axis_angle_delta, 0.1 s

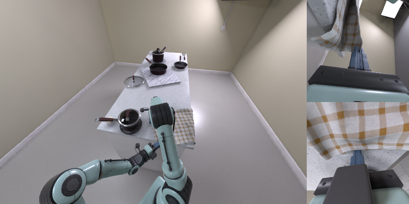R 355 -418 916, 10 15 -98, -81 58 0, 0. L 172 -321 967, -14 -99 -7, 5 -8 100, 2. Camera 10 -61 1623, 48 -54 -69, -75 -67 0

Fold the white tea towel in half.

right position: 0.2 -0.1 -0.2; rotation: 0.27 -0.56 0.79 0.1
left position: 0.1 0.4 -1.4; rotation: -0.86 -0.51 0.00 2.5; gripper: 0.0
